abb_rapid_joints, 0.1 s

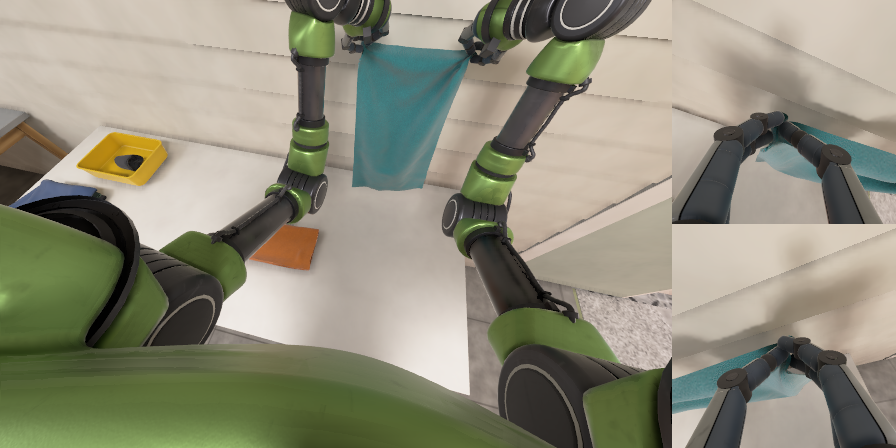R joints 1 54 110 41 -100 117, 721 -151 1362, 76 2 -65, -14 -97 -20, 0, tips 0 -4 146, 12 2 147, -12 11 146. L joints -9 54 111 29 -99 120, 715 83 1361, 75 2 -66, 20 -96 20, 0, tips 0 3 145, 12 -9 148, -12 -18 145. Torso joints 623. Base. Camera 100 14 1610, 47 11 -88, 22 -97 0
T_ROB_R: MoveAbsJ [0.5,54.3,109.7,41.2,-100.2,116.6], vmax, fine, tool0;
T_ROB_R: g_MoveTo 0.0;
T_ROB_R: Set_thumb [0.0,-3.6,146.1];
T_ROB_R: Set_index [11.5,1.8,147.1];
T_ROB_R: Set_middle [-11.5,11.3,146.3];
T_ROB_L: MoveAbsJ [-9.3,54.0,110.6,29.3,-98.5,120.3], vmax, fine, tool0;
T_ROB_L: g_MoveTo 0.0;
T_ROB_L: Set_thumb [0.0,2.7,145.2];
T_ROB_L: Set_index [11.5,-8.7,148.0];
T_ROB_L: Set_middle [-11.5,-18.4,145.0];
Set_torso [623.0];
Set_base [0.0,0.0,0.0];

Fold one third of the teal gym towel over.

T_ROB_R: MoveAbsJ [0.7,54.3,110.6,41.4,-100.6,117.0], vmax, fine, tool0;
T_ROB_R: Set_thumb [0.0,6.2,141.6];
T_ROB_R: Set_index [11.5,-5.8,143.6];
T_ROB_R: Set_middle [-11.5,4.4,143.9];
T_ROB_L: MoveAbsJ [-9.5,54.0,111.4,29.1,-99.1,120.6], vmax, fine, tool0;
T_ROB_L: Set_thumb [0.0,-5.6,141.0];
T_ROB_L: Set_index [11.5,2.9,143.5];
T_ROB_L: Set_middle [-11.5,-18.1,144.9];
Set_base [-7.8,-1.9,0.0];
